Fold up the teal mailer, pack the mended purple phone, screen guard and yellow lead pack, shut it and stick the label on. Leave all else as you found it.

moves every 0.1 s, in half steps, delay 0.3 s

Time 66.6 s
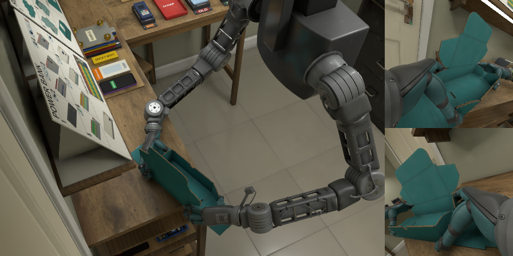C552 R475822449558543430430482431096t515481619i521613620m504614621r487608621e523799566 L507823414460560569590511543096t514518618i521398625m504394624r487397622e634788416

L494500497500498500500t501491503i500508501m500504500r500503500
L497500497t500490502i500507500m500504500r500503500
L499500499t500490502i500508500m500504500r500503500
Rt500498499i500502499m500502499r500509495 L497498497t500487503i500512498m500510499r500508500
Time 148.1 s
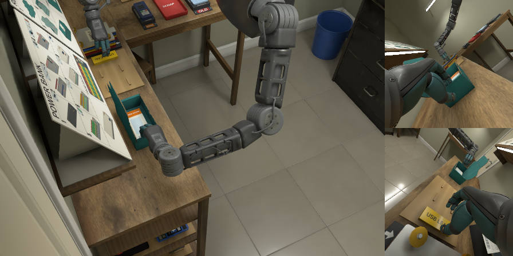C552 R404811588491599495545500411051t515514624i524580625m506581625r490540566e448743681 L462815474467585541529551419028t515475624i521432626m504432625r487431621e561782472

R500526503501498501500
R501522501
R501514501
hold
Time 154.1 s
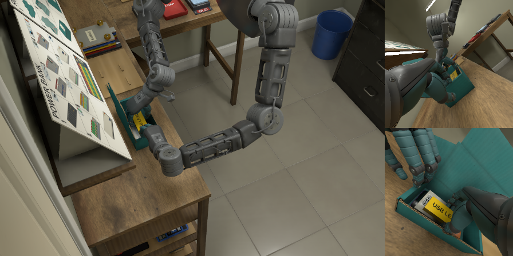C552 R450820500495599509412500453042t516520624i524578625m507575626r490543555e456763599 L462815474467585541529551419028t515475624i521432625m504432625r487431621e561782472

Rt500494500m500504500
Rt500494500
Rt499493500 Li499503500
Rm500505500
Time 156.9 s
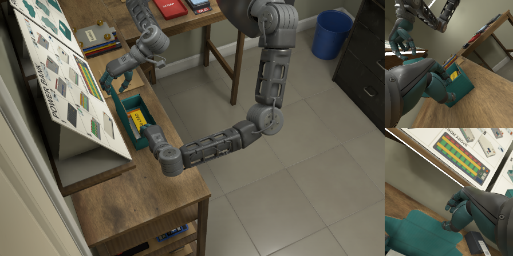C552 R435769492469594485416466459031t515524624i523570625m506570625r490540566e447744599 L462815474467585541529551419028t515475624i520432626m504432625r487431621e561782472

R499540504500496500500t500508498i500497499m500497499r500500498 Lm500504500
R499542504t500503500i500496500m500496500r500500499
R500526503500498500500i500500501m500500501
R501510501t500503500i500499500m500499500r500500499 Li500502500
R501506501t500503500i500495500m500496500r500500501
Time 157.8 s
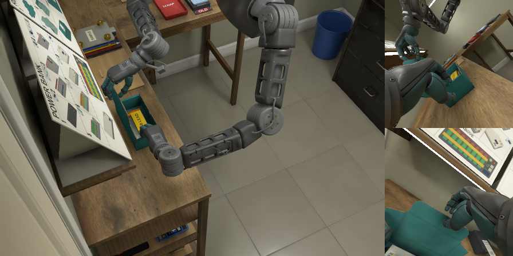C552 R435776493469594484417465457020t515531624i523566625m506566625r490540565e447748601 L462815474467585541529551419028t515475624i521432625m504432625r487431621e561782472

R501506501t500503500i500495500m500496500
R501506501t500497500i500495500m500496500
R509508505496500507500i500495500m500496500
R517510511489500520500i500494500m500495500
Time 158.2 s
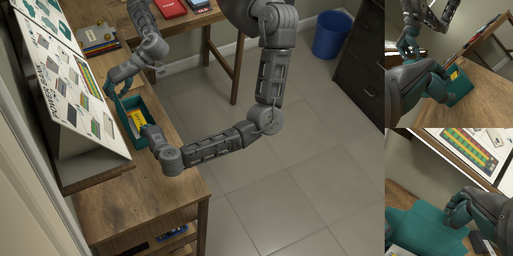C552 R435777493469594484417465457012t515533624i524559626m506561625r490540566e447748601 L462815474467585541529551419028t515475624i521432626m504432625r487431621e561782472

R524510515486500529500m500495500e497508511 Li499503499
R526510514485500530500m500495500
R523510511485500530500t500504499i499497498m500500499r500500499
R519514510485500530500t501509498i499496498m500499498r500500497
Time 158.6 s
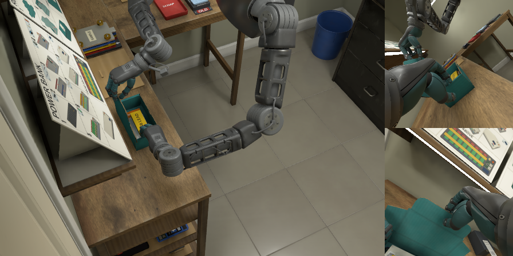C552 R436778494463591481419458458008t515531624i524553626m506555625r490540566e447750602 L462815474467585542529551419028t515475624i521432626m504432625r487431621e561782472

R514516508485500530500t501514496i498494497m499497497
R509518505485500530500r500500497e507510496 Li501503500
R503522503486500531500i498492497r500500497e508508491
R499528501486500531500t501509498i498491497m500496499r500500497e513512490
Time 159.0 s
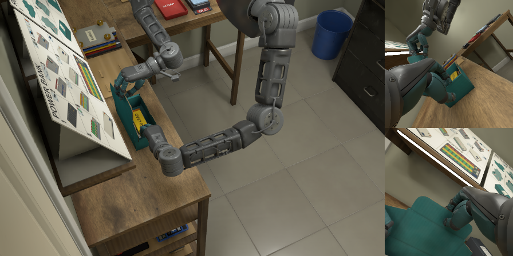C552 R440780496444577471431436465004t515533623i523551625m506552624r490540565e447752604 L462815474467585542529551419028t515475624i520432625m504432625r487431621e561782472

R497534500486500531500i499492497r500500497e517518488 Li500503499
R493538499486500531500t501506499i498490497m500495498r500501497e520522485
R489542497486500531500i497490496m500494496r500501497e524524481
R487546496485500530500e531534482
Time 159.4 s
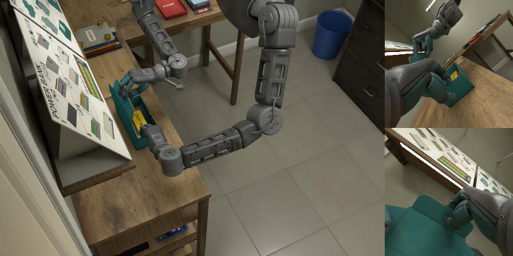C552 R440781496428558462448419474000t515537622i524552626m506552624r490540561e449754602 L462815474467585541529551419028t515475624i521432626m504432625r487431621e561782472

R493542499490500521500t500501500i499495498m500496499r500499500e528536491
R500532503t500500499i501501500m500500501r500499502e517530503
R503522503501500499500t500498500i501502500m500503501e509518505
R503518503504500496500t500499500i500502500m499501500
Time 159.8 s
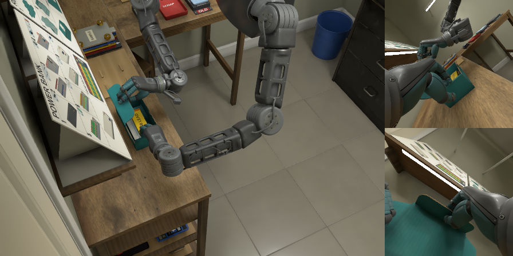C552 R438786494417535457469406485000t515539622i523553626m506553624r490541557e454759599 L462815474467585542529551419028t515475624i521432625m504432625r487431621e561782472

R504516504504500496500t500499500i500499499m499500499
R504518504t500496500i499501499m499503499
R504524504505502491500t500492501i499511499m500509499r500500503
R504530504510502484500i499512499m500509499r500500505
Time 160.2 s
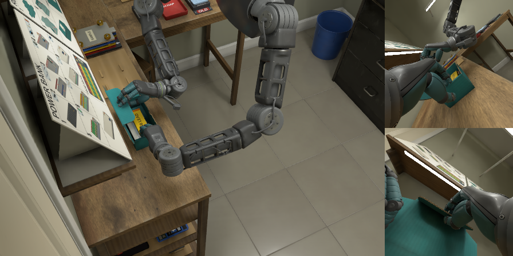C552 R439790495416532456472405486006t515537622i525558627m506558626r490540559e456763599 L462815474467585542529551419028t515475624i521432625m504432625r487431621e561782472

R503532503510500481500t500495502i498506497m501505499r500500505
R500532503510500481500t500496501
R514520511511500483500i499496497r500500502 L507494496500496494500i500502500
R542498526510500484500t500497500i500498499m500494498 L510460487503488491500
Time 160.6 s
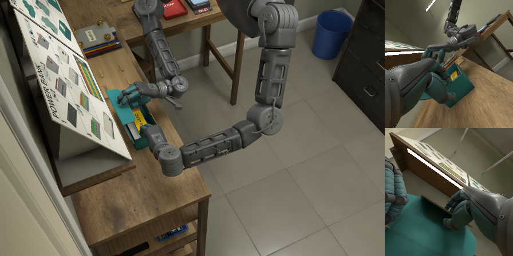C552 R440794495418537457467407483025t515531623i525571627m506571626r490540562e457765600 L462815474467585541529551419028t515475624i521432625m504432625r487431621e561782472

R560480536508502486500t501505499i500501500m499496498e488498519 L511444474512478487500
R562472537507502487500t501509499i500501502m499496499r500500498e496510524 L509456464524470478500i500499500m500498500
R541470550508498480500i500500501r500500497e488516550 L506472462533466474500i500498500m500496500
R511474572511494466500t500505499m500498500r500500497e468504580 L505482463536464471500i500498500
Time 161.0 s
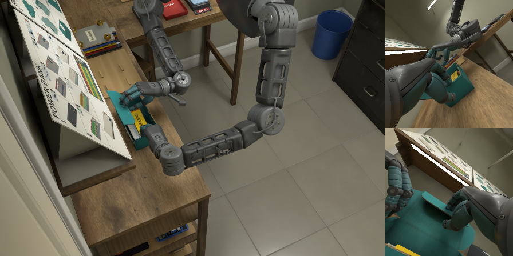C552 R444796498423548459457413478031t515527624i523571623m507576626r490540565e455766603 L463811473468585541534551421025t515475624i521434625m504435625r487431621e563782471

R472480590512492453500i500498500m500498500r500500497e450486613 L506488465538464470500
R437486597510488446500t499489501i500497500m500497500r500500503e445468641 L505486463536464471500t500501500i500499500m500499500r500499501
R414492595510488440500m500498501e452452654 L506484462536464471500i500499500
R404494588512488439500e466440648 L508486463536466471500
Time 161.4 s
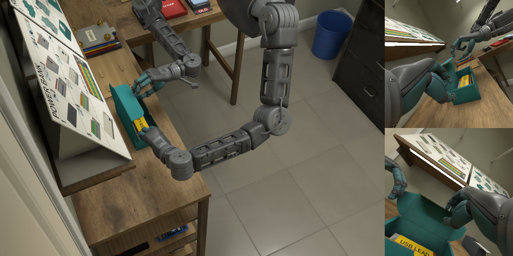C552 R453791510433563461444423471022t516535623i523572625m506572625r490540563e451767614 L465804465472581552561557444028t515475624i521432625m504432625r487431621e566780470

R394494567513492440500e477434616 L508486463536466471500
R382496545516496440500 L508486463535466472500
R404494522512498453500 L505488472526474478500
R453494508504498476500 L503494486513488490500
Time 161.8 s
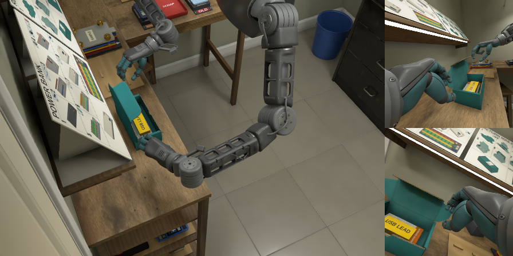C552 R438790530469588463420455459029t515526624i523570625m506570625r490540566e442758645 L467800458474570566583551479029t515475624i521431625m504431625r487430622e571779469

hold
hold
hold
hold
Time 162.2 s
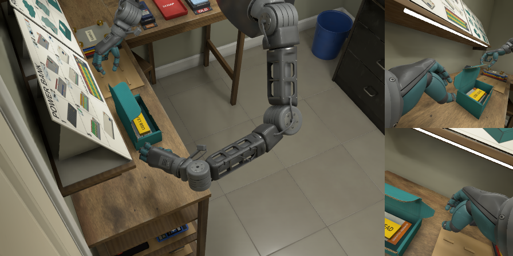C552 R420789536500595470412486454030t515525624i523569625m506570626r490540566e439748655 L468797452471561574592539504029t515475624i521431625m504431625r487430622e575778468

hold
R500502500
R499502499
hold
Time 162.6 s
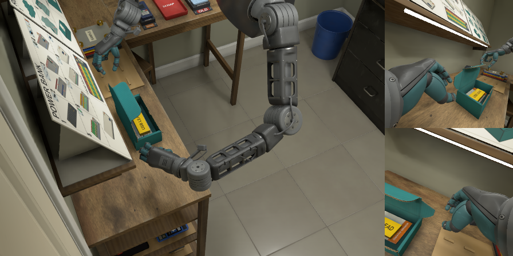C552 R421789536500595470412486454030t515525624i523569625m506570626r490540566e439748655 L468797452471561574592539503029t515475624i521431625m504431625r487430622e575778468

hold
hold
R491518497487498488500 L484506502508482486500t500501500i500499500m500499500
R481534493474498472500t500499501i500501501 L469510503518466473500
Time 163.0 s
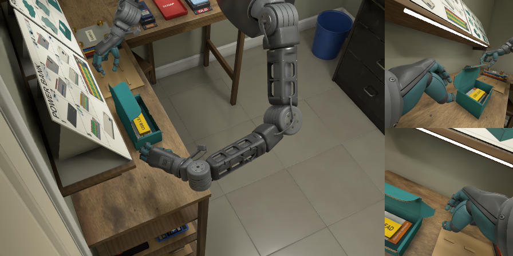C552 R421789536500595470412486454030t515525624i523569625m506570626r490540566e439748654 L468797452471561574592539503029t515475624i521431625m504431625r487430622e575778468

R477542495467496465500 L466514506521460467500e524488492
R479542490467496468500t501500500i501500500 L463512506521460467500e520482485
R488534480471498475500 L462510513519464471500e512482484
R499526469477500481500t500501500i500498500m500499500 L461508523515470476500t500499500r500501500e504484487
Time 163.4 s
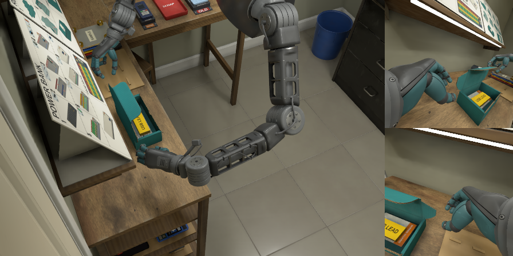C552 R419794534513590459411492454031t514524625i523570625m506570626r490540566e441751657 L463799453468559574594525521031t515476624i521430625m504430625r487430622e577778468

R511514460488500489500t500501500 L465504536510482484500t501494499i500502500m500501500
R518506459496500496500t500504500i500496500m500496500 L473500543t500496500i500504500m500504500r500504500
R514500471t500506499i500498499m500497499 L484500531t501496500i500502500m500502500
R508500489t500505500i500495500m500495500 L493502516500498500500t500498500i500504500m500504500r500505500
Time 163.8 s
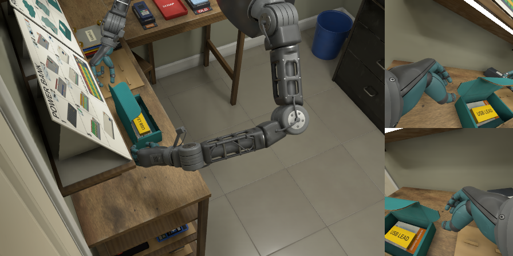C552 R418800529529577443411499454030t515524625i524569625m506569626r490540566e443756658 L455801457462558572589502545030t515476624i521430625m504430625r487430622e579774465

R504500496t500503499i500498500m500498499 L496500507i500501500m500501500
R503500494t501507498i499496499m500496499r500500498 L497500506t500494498i500504499m500502499r500504500
R503500494t499500500i500499500m500499500r500500501 L497500503t500497500i500505500m500505500r500504500
R503500494t500503500i500498500m500498500r500500499 L499500504i500504500r500505500
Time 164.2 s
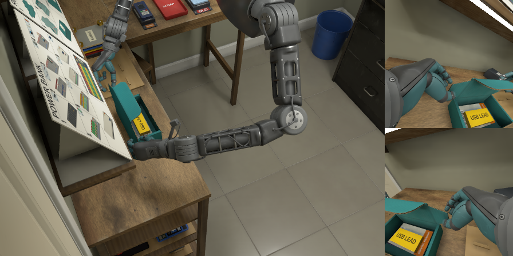C552 R420800523529576443411500454020t515530624i524565625m506565625r490540566e443758654 L452801462461557572588500547022t515471624i521434625m504434625r487435622e578775465

R504500496t499500501i500498501m500497501r500500501 L497500506t500500501i500503500m500504500
R503500494t500502501i500496501m500496501e496494496 L497500506t500498501i500504500m500505500r500506499
R503500494t500502500i500495500m500496500 L497500506t500497500m500505500r500506499
R503500494t500504501i500494500m500495500 L499500504500498500500t500496500i500504500m500505500r500506500
